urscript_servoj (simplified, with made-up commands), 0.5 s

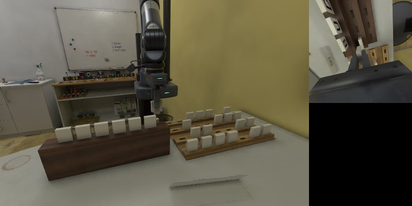R joints 7 42 85 0 54 -102, 528 -54 184, -1 0 -100, -100 -9 0, 12. Torso joints 534. Base. Camera 1018 -149 359, -93 17 -32, 19 98 -3
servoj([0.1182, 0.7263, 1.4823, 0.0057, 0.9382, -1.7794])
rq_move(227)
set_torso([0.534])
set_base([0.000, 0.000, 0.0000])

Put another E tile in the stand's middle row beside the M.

servoj([0.2482, 0.7658, 1.4412, -0.0018, 0.9402, -1.9046])
rq_move(254)
